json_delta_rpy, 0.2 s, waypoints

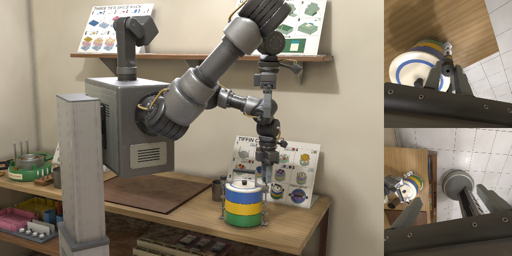R 414 -264 515, 0 0 -100, -64 -77 0, 110. L 612 -25 196, 0 0 -100, -19 -98 0, 25. Camera -431 -1314 715, 47 86 -19, 88 -48 0

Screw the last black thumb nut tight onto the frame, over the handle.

{"right": {"position": {"x": -0.4, "y": -0.2, "z": 0.1}}, "left": {"position": {"x": -0.5, "y": -0.9, "z": -8.2}, "rotation": {"roll": 0.0, "pitch": 0.0, "yaw": -1.5}, "grip": 0.00}}
